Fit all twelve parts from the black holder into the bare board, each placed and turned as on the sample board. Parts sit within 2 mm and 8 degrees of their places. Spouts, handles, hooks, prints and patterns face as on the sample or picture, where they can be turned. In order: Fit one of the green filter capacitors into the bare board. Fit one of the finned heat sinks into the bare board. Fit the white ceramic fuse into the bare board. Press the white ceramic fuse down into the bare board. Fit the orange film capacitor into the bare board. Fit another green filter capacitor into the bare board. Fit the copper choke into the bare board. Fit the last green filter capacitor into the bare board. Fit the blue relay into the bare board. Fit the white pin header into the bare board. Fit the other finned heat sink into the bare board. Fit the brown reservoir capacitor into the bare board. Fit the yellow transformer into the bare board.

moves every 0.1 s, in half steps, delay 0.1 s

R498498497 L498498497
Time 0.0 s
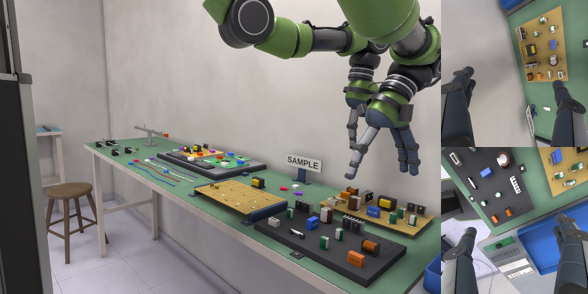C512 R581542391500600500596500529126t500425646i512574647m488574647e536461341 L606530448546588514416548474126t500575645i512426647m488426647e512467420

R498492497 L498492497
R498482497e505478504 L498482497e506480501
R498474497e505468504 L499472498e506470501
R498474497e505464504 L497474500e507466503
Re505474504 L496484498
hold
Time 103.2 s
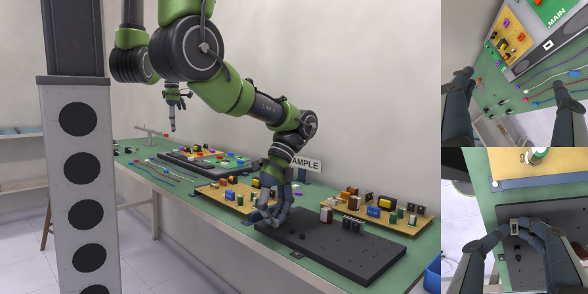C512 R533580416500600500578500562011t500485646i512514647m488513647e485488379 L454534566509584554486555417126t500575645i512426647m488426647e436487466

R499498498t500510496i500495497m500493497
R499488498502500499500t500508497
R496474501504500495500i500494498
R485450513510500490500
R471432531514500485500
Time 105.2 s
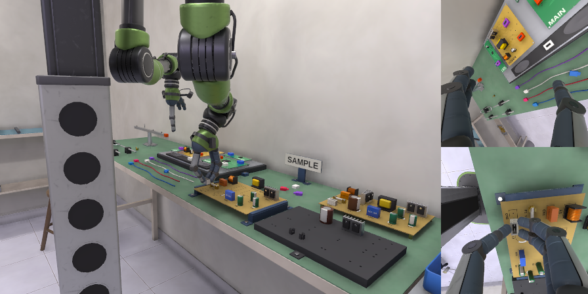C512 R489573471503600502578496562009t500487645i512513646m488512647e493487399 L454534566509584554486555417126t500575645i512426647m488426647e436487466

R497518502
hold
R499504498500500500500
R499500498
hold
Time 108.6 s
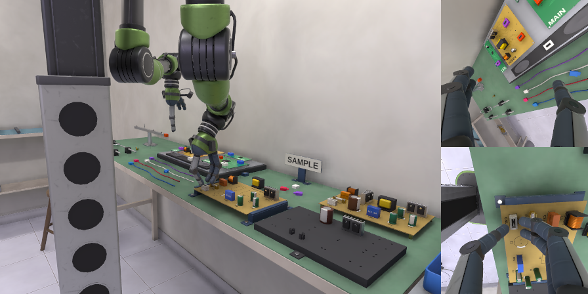C512 R490573471503600504575495566017t500482646i512516646m488516647e493487400 L454534566509584554486555417126t500575645i512426647m488426647e436487466

R611476415506502498500
R618490408505502496500
R623496407505502494500
R623500407505502494500
R623500407504502492500
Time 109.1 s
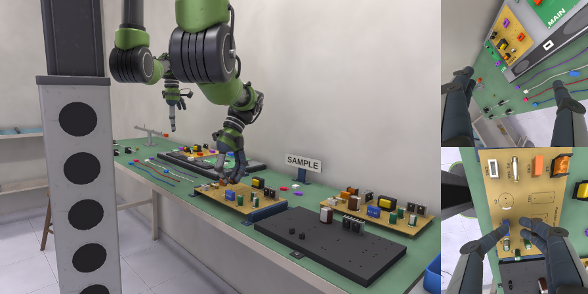C512 R511568456503600508576492565017t500482646i512516646m488516647e492488386 L454534566509584554486555417126t500575645i512426647m488426647e436487466

R623500407503502490500
R623500407500502490500
R623500407497502490500
R624500408496502491500
R624500408494502492500
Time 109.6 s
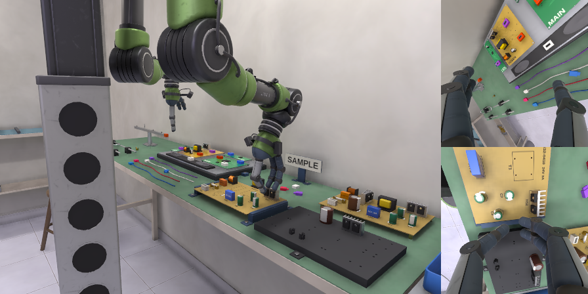C512 R535568438508599511576487563017t500482646i512516646m488516647e489488381 L454534566509584554486555417126t500575645i512426647m488426647e436487466

R625502407494502495500
R627502409490502497500
R627502409490502500500
R622502412489502505500
R614504418488502511500
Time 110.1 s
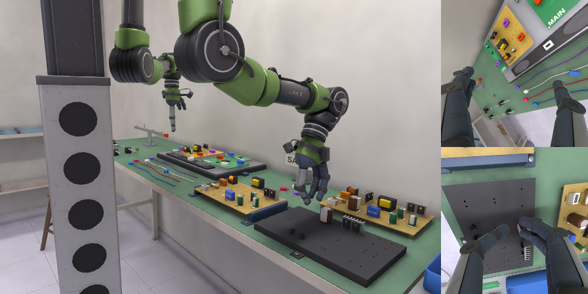C512 R560569421510599507577487563017t500482646i512516646m488516647e496488387 L454534566509584554486555417126t500575645i512426647m488426647e436487466

R590510437491500514500
R563512457491500514500
R534512475494500512500
R513508488496500508500
R504504495
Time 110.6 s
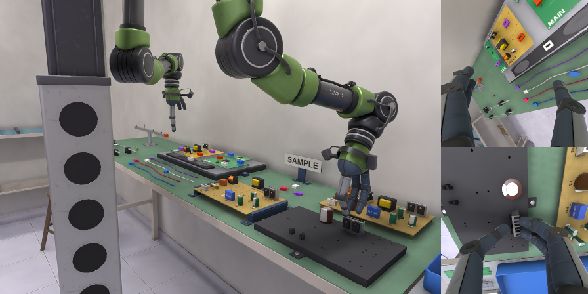C512 R577571409502600501578498563017t500482646i512516646m488516647e513485392 L454534566509584554486555417126t500575645i512426647m488426647e436487466

hold
hold
hold
hold
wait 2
R498498501
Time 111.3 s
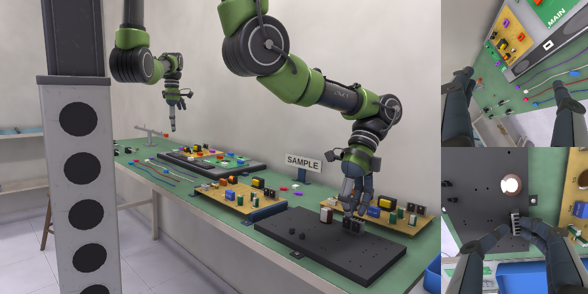C512 R577571408500600500578500563017t500482646i512516646m488516647e515485392 L454534566509584554486555417126t500575645i512426647m488426647e436487466

hold
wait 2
R499500498t500496500i500504501m500504500
R499502498t500494500i500506501m500506500
R499504496i500506500
R499504496
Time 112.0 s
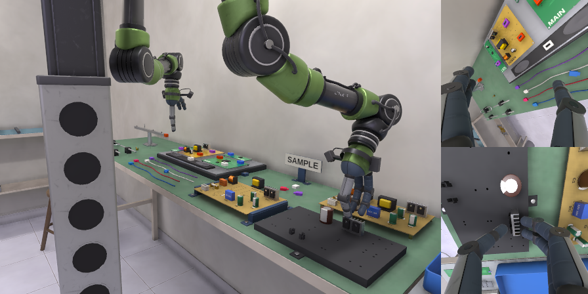C512 R577572409500600500578500563024t500478646i512520647m488520647e515485393 L454534566509584554486555417126t500575645i512426647m488426647e436487466

R500508497
R499512498
R497518500
R497524500
R497522500
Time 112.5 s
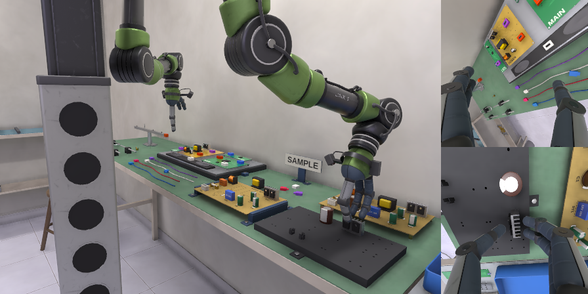C512 R578574408500600500578500563029t500477646i512522646m488522647e516484393 L454534566509584554486555417126t500575645i512426647m488426647e436487466

R499520498
R499512498
R499508498
hold
hold
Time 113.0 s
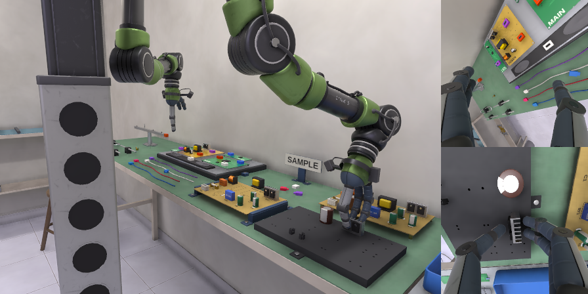C512 R578577408500600500578500563029t500477646i512522646m488522647e518484393 L454534566509584554486555418126t500575645i512426647m488426647e436487466

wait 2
Rt500506500i500495500m500495500
hold
Rt500506500m500495500
Rt500506500i500495500m500495500
Rt500506500i500495500m500495500
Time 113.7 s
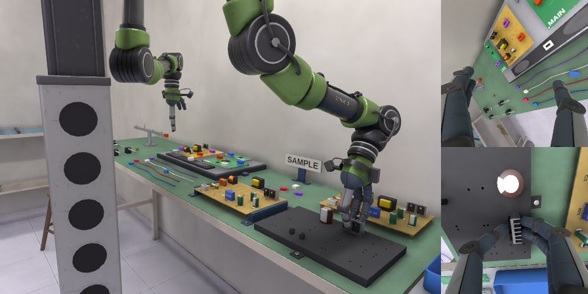C512 R578577408500600500578500563019t500482646i512518646m488518647e518484393 L454534566509584554486555417126t500575645i512426647m488426647e436487466

Rt500502499i500499500m500499500
Rt500504498i500498499m500497499
Rt500507496i500495497m500494497
Rt500510496i500493497m500492497
Rm500493497
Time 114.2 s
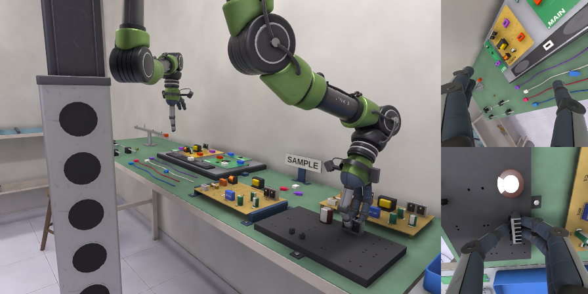C512 R577577408500600500578500563016t500484646i512517647m488516647e518484393 L454534566509584554486555417126t500575645i512426647m488426647e436487466

R500492500
R498482501500500497500t500508497
R494466502503494493500
R487448507502486489500
R476436518504474485500
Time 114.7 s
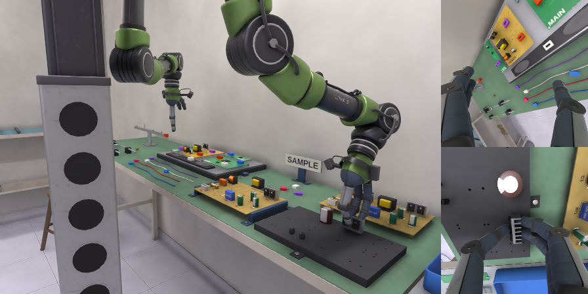C512 R578575408501600500578499563015t500485645i512517646m488516646e516484393 L454534566509584554486555418126t500575645i512426647m488426647e436487466

R461434535504464482500
R445444554504456485500
R435460567502454489500
R428478574501452494500
R424490579499450498500
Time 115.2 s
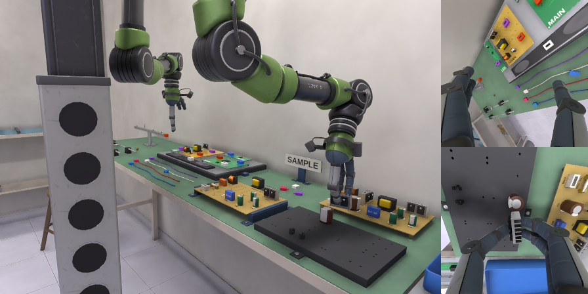C512 R570564416511599504560490579015t500485645i512517646m488516646e500488389 L454534566509584554486555418126t500575645i512426647m488426647e436487466

R425496581498450501500
R424498582500450503500
R422498580500450503500
R422498580500450503500
R424498579498450504500
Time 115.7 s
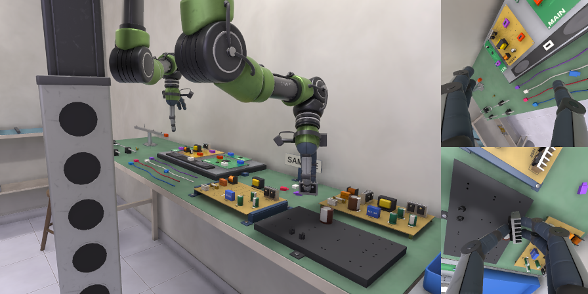C512 R556563432509599506530491595015t500485645i512517646m488516646e494488387 L454534566509584554486555417126t500575645i512426647m488426647e436487466

R425500581498450504500
R425500581498450504500
R424498582498450504500
R424498582497450502500
R424498582495450504500
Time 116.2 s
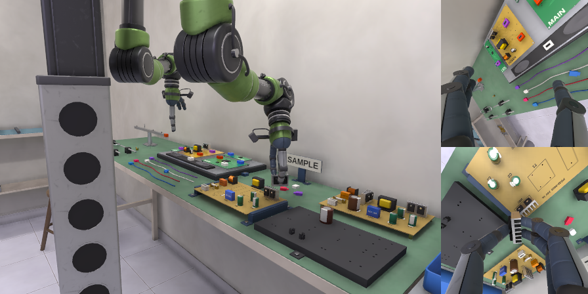C512 R541563449505600507496494600015t500485645i512517646m488516646e494488390 L454534566509584554486555417126t500575645i512426647m488426647e436487466

R425498581497450502500
R424500579495450504500
R424506579497450502500
R426514578497450502500
R434526569497452502500
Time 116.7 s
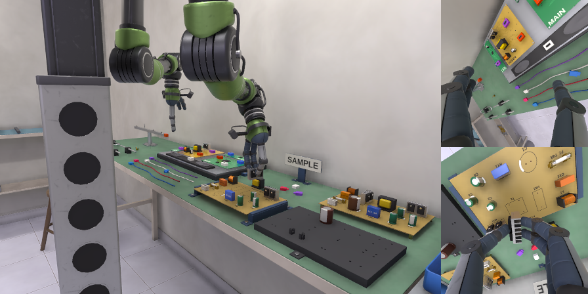C512 R526563465501600504463497593015t500485645i512517646m488516646e495487398 L454534566509584554486555417126t500575645i512426647m488426647e436487466

R448538555497458502500
R462544537497468502500
R478540521498480501500
R491530509
R497520502501494502500
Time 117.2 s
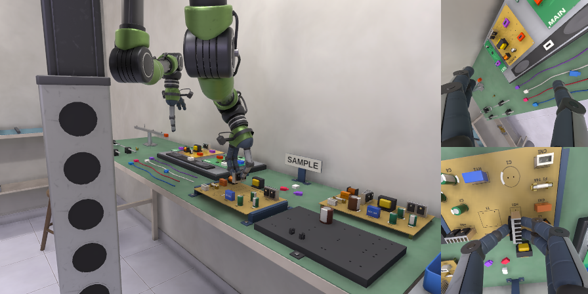C512 R516570476499600501439499580015t500485645i512517646m488516646e494485409 L454534566509584554486555417126t500575645i512426647m488426647e436487466

R499510498
hold
R499500496500500500500
hold
hold
hold
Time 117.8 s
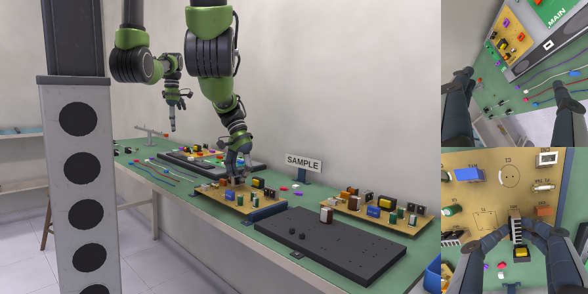C512 R515573476499600501437498578015t500485645i512517646m488516646e494485410 L454534566509584554486555417126t500575645i512426647m488426647e436487466

hold
hold
hold
R499498496
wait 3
R499502496500498500500
R499506496503496500500
R499508496
R500508497
R502506499
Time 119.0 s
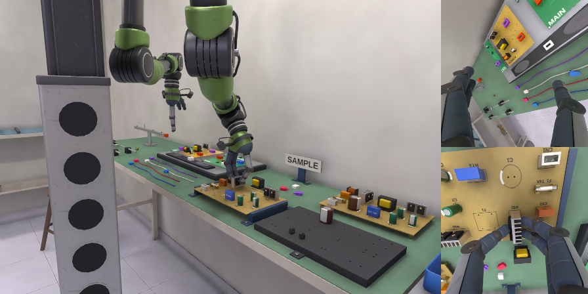C512 R515574476498600502436498577015t500485645i512517646m488516646e494485409 L454534566509584554486555417126t500575645i512426647m488426647e436487466

R500506500
R499506498
hold
hold
R498500497
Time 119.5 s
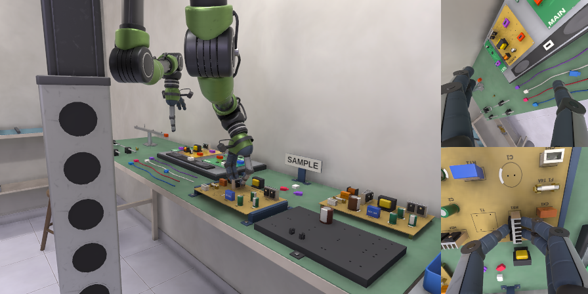C512 R516575476498600502436497577015t500485645i512517646m488516646e494485410 L454534566509584554486555417126t500575645i512426647m488426647e436487466

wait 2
Rt500504499i500496499m500496499
Rt500499500i500499500m500499500
Rt500498500i500502500m500502500
Rt500497500i500503500m500503500
Rt500497500i500504500m500504500
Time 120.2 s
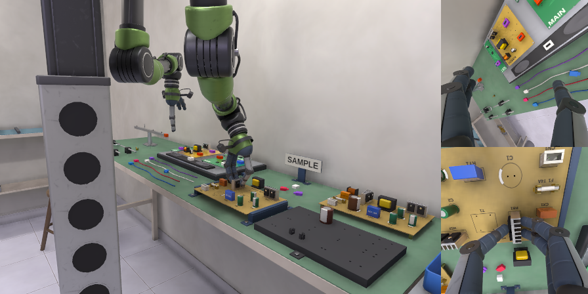C512 R515576476498600502436497577018t500483645i512518646m488517647e494485410 L454534566509584554486555417126t500575645i512426647m488426647e436487466

Rt500494500i500506500m500505500
Ri500503500
Rt500496500i500502500m500503500
hold
hold
hold
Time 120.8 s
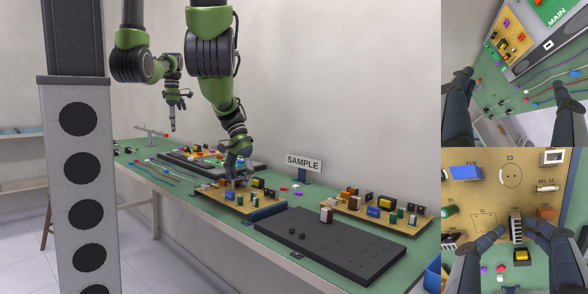C512 R516576476498600502436497577030t500476645i512523646m488523647e494485410 L454534566509584554486555417126t500575645i512426647m488426647e436487466

hold
R500498497
hold
R500488497
R499474496
R513458483
R534448461
R557452435
R576466413
